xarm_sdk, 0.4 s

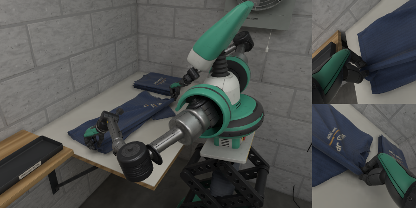R 409 -348 848, 4 1 -100, 99 -14 4, 0, tips 16 40 125, 22 52 126, 2 55 129, -13 47 121, -27 49 110. L 544 252 833, 2 -4 -100, -100 1 -2, 0, tips 17 -40 124, 21 -55 126, 5 -53 125, -13 -47 122, -28 -49 109. Base. Camera -141 969 1563, 41 -78 -47, -89 -47 1
right.set_servo_cartesian([408.6, -348.3, 848.5, 177.6, -1.0, 82.1])
right.set_gripper_position(0)
right.move_thumb(15.8, 40.2, 124.9)
right.move_index(21.8, 51.6, 126.1)
right.move_middle(2.2, 54.7, 128.5)
right.move_ring(-12.8, 47.1, 121.3)
right.move_little(-27.4, 48.9, 109.7)
left.set_servo_cartesian([544.2, 252.5, 833.1, -178.8, -2.2, -90.5])
left.set_gripper_position(0)
left.move_thumb(16.9, -40.2, 123.6)
left.move_index(21.0, -55.2, 126.1)
left.move_middle(4.8, -53.0, 125.5)
left.move_ring(-12.8, -47.2, 121.6)
left.move_little(-27.6, -49.0, 109.1)
base.move(0.0, 0.0, 0.0)

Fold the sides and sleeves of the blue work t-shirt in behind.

right.set_servo_cartesian([398.1, -348.1, 850.7, 178.4, -0.9, 81.9])
right.move_thumb(21.2, 82.4, 99.5)
right.move_index(17.9, 25.0, 112.5)
right.move_middle(5.6, 35.1, 117.7)
right.move_ring(-12.8, 46.9, 121.2)
right.move_little(-27.2, 49.7, 109.7)
left.set_servo_cartesian([539.7, 254.4, 834.3, -178.7, -2.1, -90.4])
left.move_thumb(20.7, -78.2, 101.4)
left.move_index(19.3, -31.2, 113.9)
left.move_middle(5.1, -41.6, 119.6)
left.move_ring(-12.8, -47.1, 121.7)
base.move(-0.1, 0.0, 0.0)
